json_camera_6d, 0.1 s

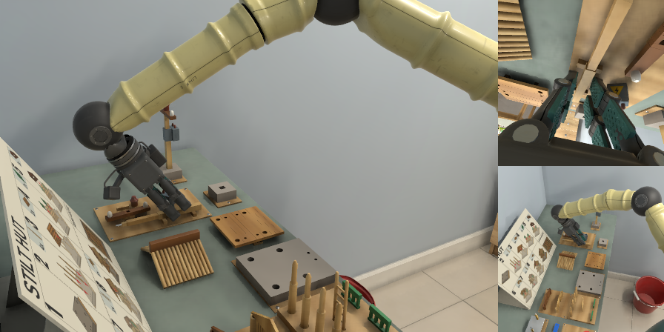R -153 78 978, 48 64 59, -48 -38 79, 22. Camera 519, 2 -91 -42
{"arm": {"position": [-0.153, 0.078, 0.978], "rotation": [-0.734, 0.667, -0.124, -0.476, -0.376, 0.795], "gripper": 0.022}}

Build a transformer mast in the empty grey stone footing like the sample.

{"arm": {"position": [-0.154, 0.077, 0.979], "rotation": [-0.734, 0.668, -0.124, -0.476, -0.376, 0.795], "gripper": 0.000}}
